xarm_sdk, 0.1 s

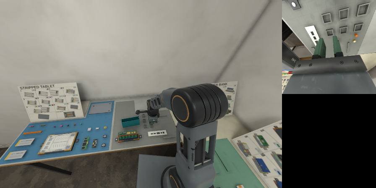R 397 125 904, -1 0 -100, 98 17 0, 24. Base. Camera 22 173 1530, 72 6 -69, 8 -100 0
arm.set_servo_cartesian([396.9, 125.0, 903.9, -179.7, -0.2, 99.9])
arm.set_gripper_position(215)
base.move(0.0, 0.0, 0.0)

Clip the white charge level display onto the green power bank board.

arm.set_servo_cartesian([420.7, 88.8, 881.8, -179.8, 0.0, 99.8])
